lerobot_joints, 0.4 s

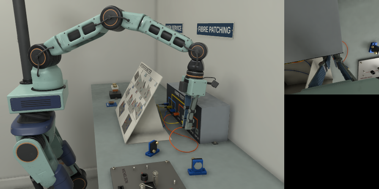R joints 24 61 -8 55 3 70 -35, 579 -313 81, -12 -1 -99, 8 -100 0, 12. Torso joints 406. Base. Camera 226 -1198 460, 19 95 -27, 98 -20 -1
{"j1.pos": 24.2, "j2.pos": 60.5, "j3.pos": -8.2, "j4.pos": 55.3, "j5.pos": 3.4, "j6.pos": 70.3, "j7.pos": -34.5, "grip.pos": 9, "t1.pos": 405.6, "forward.pos": 0.0, "left.pos": 0.0, "turn_left.pos": 0.0}

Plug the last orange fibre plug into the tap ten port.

{"j1.pos": 23.8, "j2.pos": 61.7, "j3.pos": -8.8, "j4.pos": 53.2, "j5.pos": 4.1, "j6.pos": 72.5, "j7.pos": -30.7, "grip.pos": 0, "t1.pos": 405.6, "forward.pos": 0.0, "left.pos": 0.0, "turn_left.pos": 0.0}
